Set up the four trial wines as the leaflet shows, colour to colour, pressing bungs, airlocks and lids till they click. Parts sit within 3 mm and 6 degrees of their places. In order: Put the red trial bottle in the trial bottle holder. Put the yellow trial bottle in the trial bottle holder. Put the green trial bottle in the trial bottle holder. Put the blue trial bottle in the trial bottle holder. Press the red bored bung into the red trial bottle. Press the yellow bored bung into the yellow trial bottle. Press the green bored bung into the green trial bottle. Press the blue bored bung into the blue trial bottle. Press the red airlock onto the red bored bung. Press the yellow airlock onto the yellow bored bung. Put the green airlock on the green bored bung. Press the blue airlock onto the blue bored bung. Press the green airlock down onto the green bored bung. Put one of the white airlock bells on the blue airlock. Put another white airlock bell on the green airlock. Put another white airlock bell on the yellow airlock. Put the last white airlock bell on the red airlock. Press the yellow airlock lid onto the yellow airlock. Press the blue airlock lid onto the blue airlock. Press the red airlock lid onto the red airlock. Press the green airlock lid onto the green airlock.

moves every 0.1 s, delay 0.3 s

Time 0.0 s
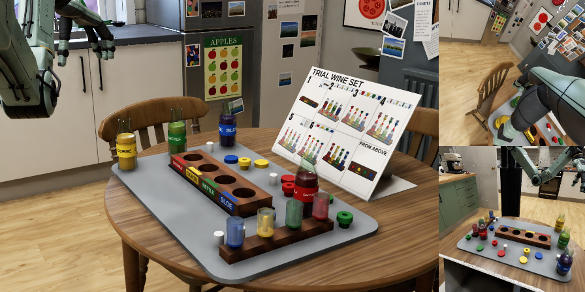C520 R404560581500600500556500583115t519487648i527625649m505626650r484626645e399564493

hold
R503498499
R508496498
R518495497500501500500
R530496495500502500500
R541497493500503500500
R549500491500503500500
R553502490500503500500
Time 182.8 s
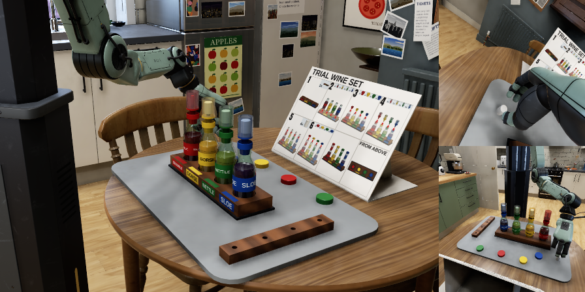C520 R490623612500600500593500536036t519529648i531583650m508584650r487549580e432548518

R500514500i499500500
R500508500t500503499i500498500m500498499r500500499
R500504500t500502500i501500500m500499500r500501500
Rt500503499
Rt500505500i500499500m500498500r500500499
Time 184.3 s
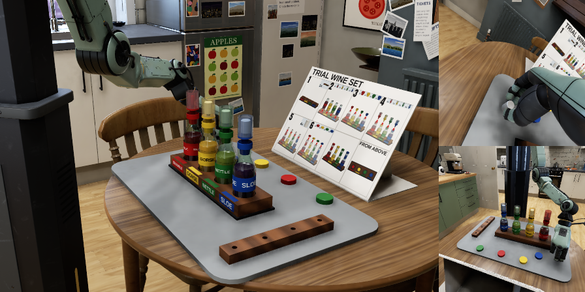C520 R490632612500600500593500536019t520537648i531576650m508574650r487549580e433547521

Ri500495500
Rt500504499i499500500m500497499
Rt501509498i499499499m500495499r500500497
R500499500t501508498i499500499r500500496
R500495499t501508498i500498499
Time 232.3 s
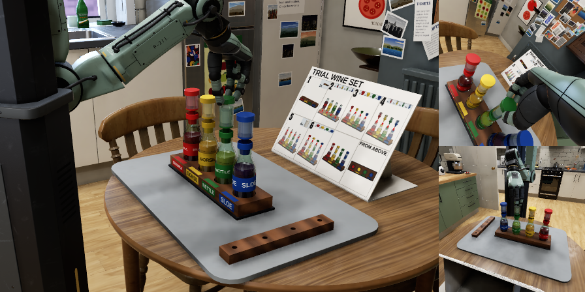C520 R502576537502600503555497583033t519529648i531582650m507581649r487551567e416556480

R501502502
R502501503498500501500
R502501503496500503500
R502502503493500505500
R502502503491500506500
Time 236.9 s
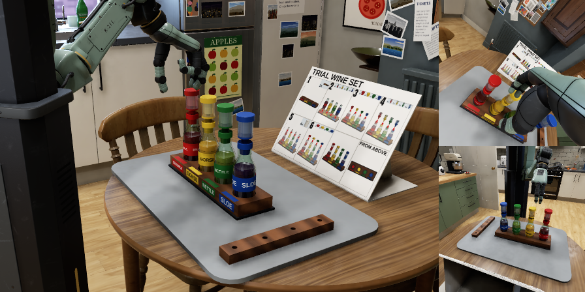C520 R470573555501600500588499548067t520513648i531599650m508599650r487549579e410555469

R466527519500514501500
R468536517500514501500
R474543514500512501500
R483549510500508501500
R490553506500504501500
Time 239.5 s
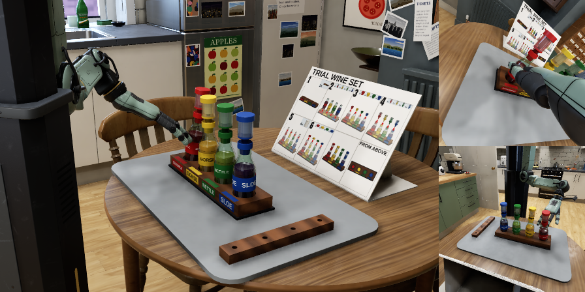C520 R446619568500600500599500513033t577619590i534664624m506679627r478667623e417556474

Rt477489507i501482510r506444428
Rt488493502
Rt496497500m500500492r500501486
Rt499497500m500501494r500501496
hold
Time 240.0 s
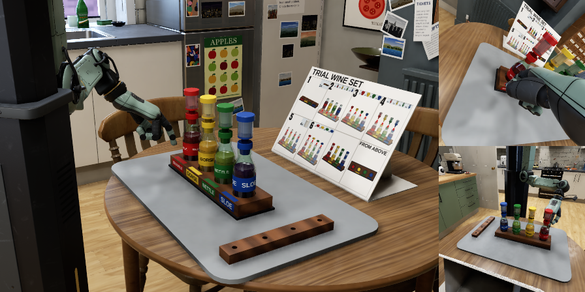C520 R446619568500600500599500513000t542596614i537633645m507547583r487544575e417556474

hold
hold
R502505501
R504511502
R506514502
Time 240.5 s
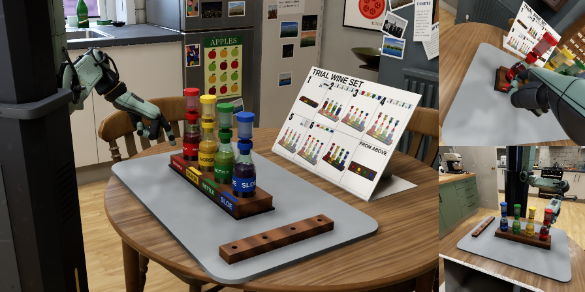C520 R446619568500600500599500513000t541593614i537632645m507548578r487545571e417556474

R508515501
R507511501
R505506501
R503502500
R502500500
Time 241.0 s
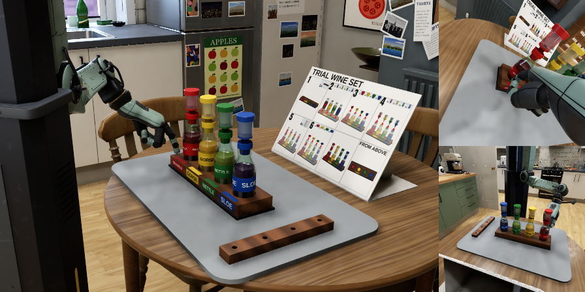C520 R449626569500600500599500513000t541593614i537632645m507548578r487545571e416556475

R502500500
R502500500
R502500501
hold
R501500500
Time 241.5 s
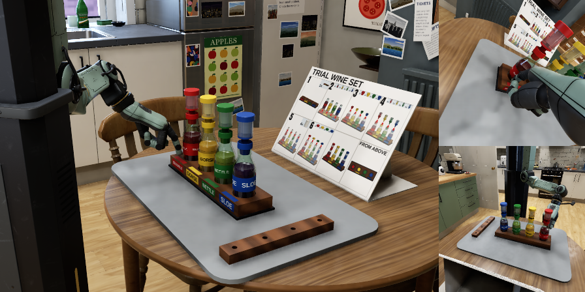C520 R450627569500600500599500513000t541593614i537632645m507548578r487545571e416556476

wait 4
R501500500
R502500500
R502500500
Ri500501499
hold
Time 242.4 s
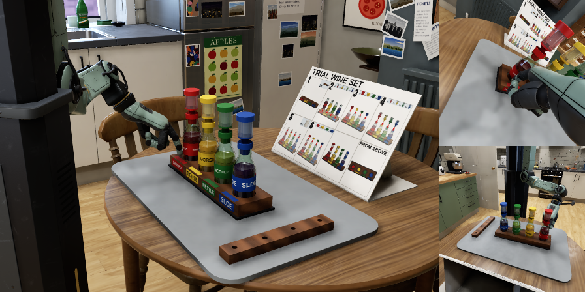C520 R451627569500600500599500513000t541593614i537632645m507548578r487545571e416556476

hold
R501500501i500502499
R502500501
hold
hold
hold
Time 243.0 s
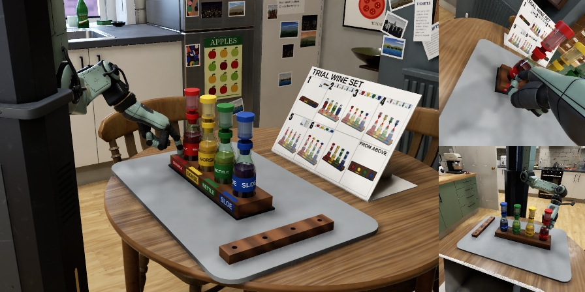C520 R452627569500600500599500513000t541593614i537630645m507548578r487545571e416556476

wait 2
R499499500
R497499499
R496499499i500502500
R494497499
R489492499i500499501
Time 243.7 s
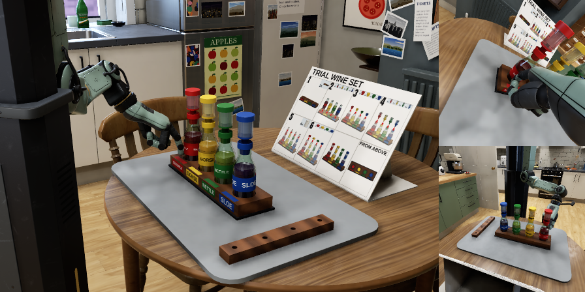C520 R452627569500600500599500513000t541593614i537632645m507548578r487545571e416556476

R485485498
R486470497500498500500i500499500
R490456496500495501500
R497449496499491501500
R503447498499488500500
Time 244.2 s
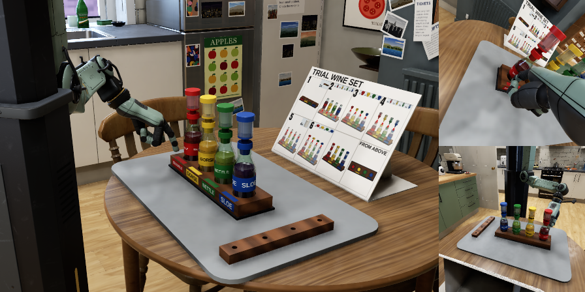C520 R447623568500600500599500513000t541593614i537632645m507548578r487545571e417556475

R507447498500487500500
R510447498500487501500
R512446499499487500500
R512447500499487500500
R511453500500488500500
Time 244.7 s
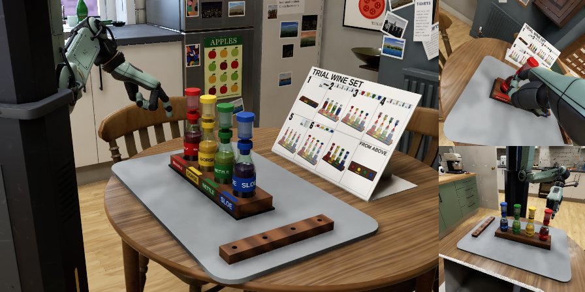C520 R446593567500600501595500532000t541593614i537632645m507548578r487545571e416556469

R510461499500490500500
R507472499500493500500
R504483500499496499500
R502492501
R501497500500500500500
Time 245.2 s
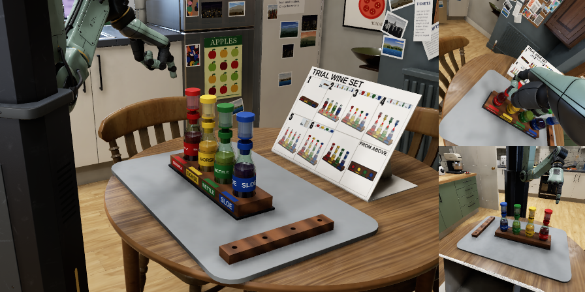C520 R452569566499600501586500551000t541593614i537632645m507548578r487545571e416556474

R500500500
hold
hold
R503501500500501500500
R508502501500503500500
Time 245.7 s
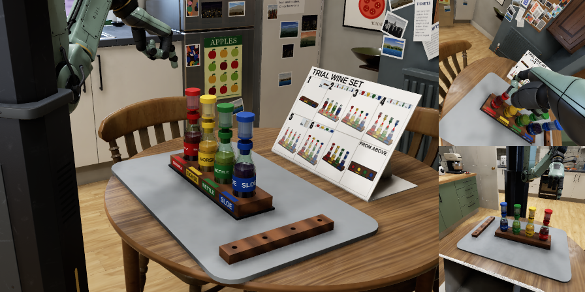C520 R453565566500600500584500554000t541593614i537632645m507548578r487545571e416556477

R514503503500507500500
R521504504500510500500
R528507505500513500500
R532510505500515500500
R533515506500515499500
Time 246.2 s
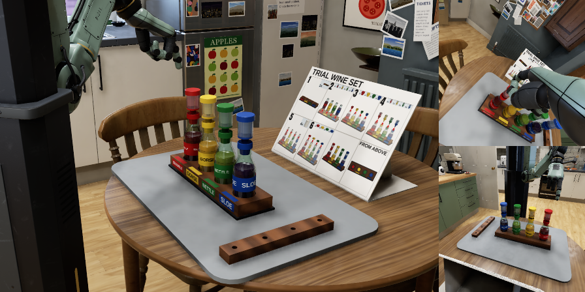C520 R456565567500600500587500549000t541593614i537632645m507548578r487545571e416556479

R532520505500515499500
R523524504500511499500
R513526502500506499500
R505521500
R501513500500501499500
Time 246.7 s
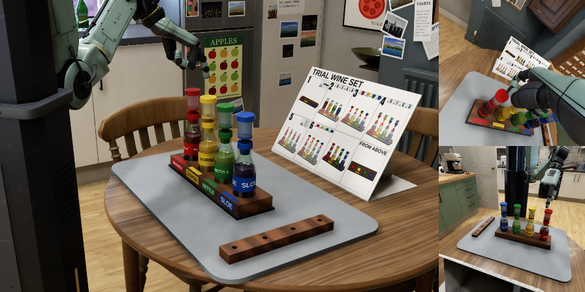C520 R473573570499600500597501524000t541593614i537632645m507548578r487545571e419556487

R499506500
R499502500
hold
hold
R478500498
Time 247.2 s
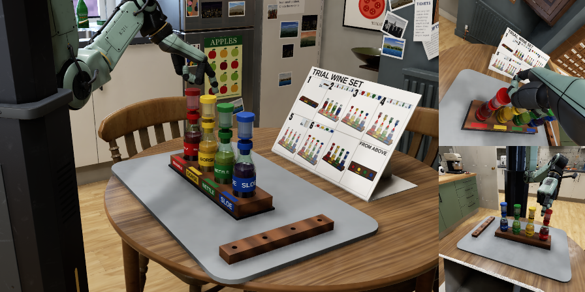C520 R477582570500600500598500518000t541593614i537632645m507548578r487545571e419556486

R459501496
R468500497
R489500499
R504500501
R511501502
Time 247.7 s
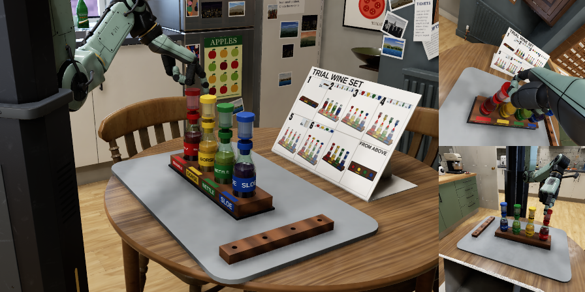C520 R468582570500600500598500518000t541593614i537632645m507548578r487545571e417556482

R512500501
R513499500
R518499501i500499501
R524499502i500499500
R518500502
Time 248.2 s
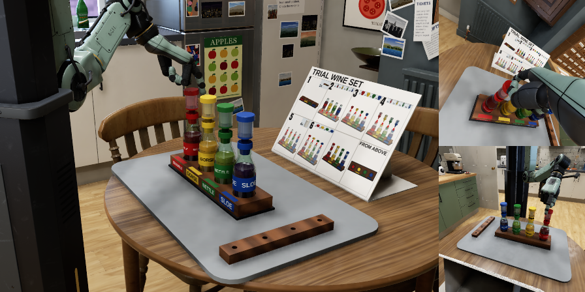C520 R469582570500600500598500518000t541593614i537632645m507548578r487545571e417556483

hold
Ri500501500
hold
hold
hold
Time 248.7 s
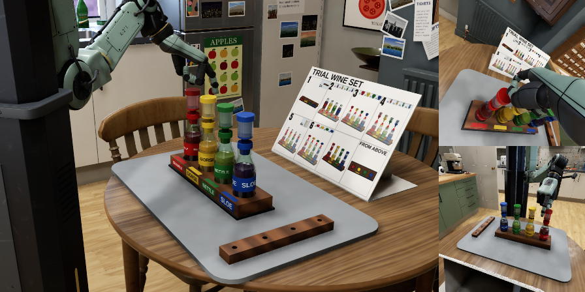C520 R477582570500600500598501518000t541593614i537631645m507548578r487545571e419556486

R477500498
R457500496
R467500497
hold
R505501501i500499500
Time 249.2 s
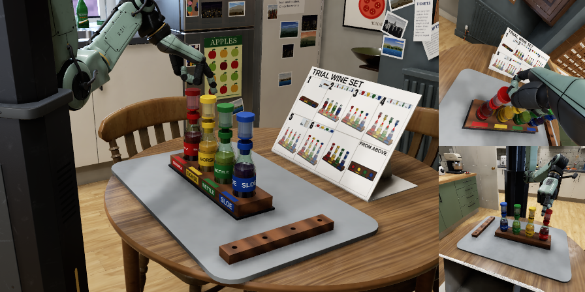C520 R470582570500600500598500518000t541593614i537632645m507548578r487545571e417556482

R513501502
R513500501
R513499500
R518499501
R524499502
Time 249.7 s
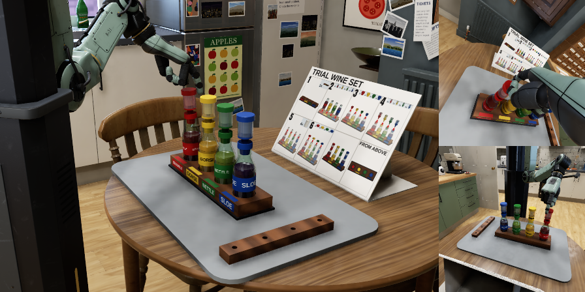C520 R468582570500600500598500518000t541593614i537632645m507548578r487545571e417556483

R518500502
hold
hold
hold
hold
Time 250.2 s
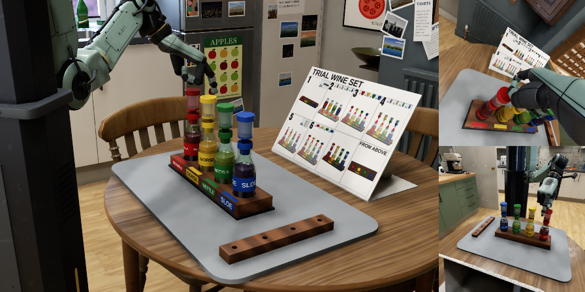C520 R477582570499600500598501518000t541593614i537632645m507548578r487545571e419556486

hold
R501494500
R501487500500499500500
R502475499500495500500
R502465498500490500500
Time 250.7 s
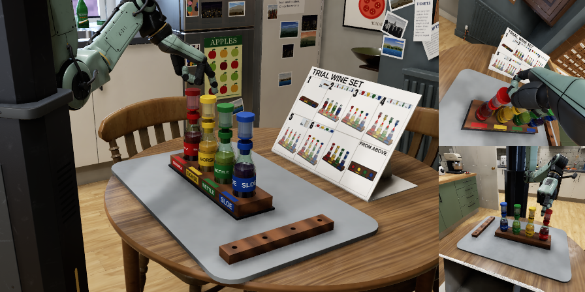C520 R476582570500600500598500518000t541593614i537632645m507548578r487545571e419556486

R500459493500486500500
R498460488500484500500
R497469486500487500500
R497479487500491501500
R497488491499494501500
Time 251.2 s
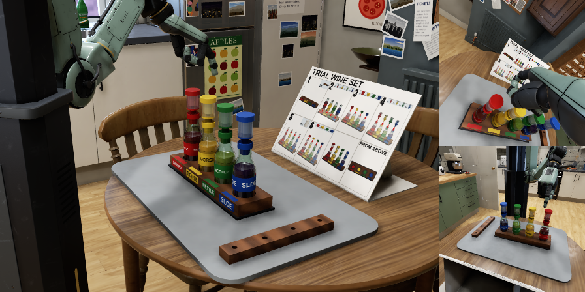C520 R477567569500600500595500532000t541593614i537632645m507548578r487545571e420556489

R498494495
R500498498500499500500
R500499500
hold
R500500500
